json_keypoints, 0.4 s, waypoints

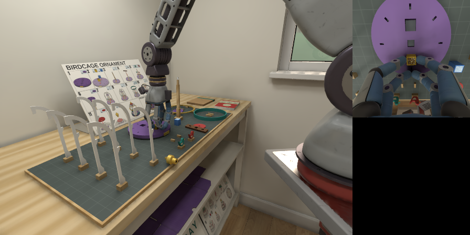R 673 -366 845, 1 0 -100, -58 -81 -1, 19, tips 18 -17 145, 18 18 146, -18 8 145, -18 -7 146. Base. Camera 641 311 1105, -4 -94 -33, -100 5 -2
{"arm": {"points": [671.2, -366.7, 964.7, 684.0, -350.5, 844.9, 661.4, -381.9, 844.4], "thumb": [18.4, -16.7, 145.3], "index": [18.4, 18.0, 145.9], "middle": [-18.4, 7.6, 145.4], "ring": [-18.4, -7.0, 145.6]}, "base": [0.0, 0.0, 0.000]}

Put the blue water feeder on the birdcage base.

{"arm": {"points": [672.2, -366.4, 964.6, 689.3, -343.1, 844.7, 656.1, -389.3, 844.5], "thumb": [18.4, -26.0, 146.4], "index": [18.4, 26.0, 146.6], "middle": [-18.4, 23.2, 146.5], "ring": [-18.4, -23.4, 146.5]}, "base": [-0.2, -0.3, 0.000]}
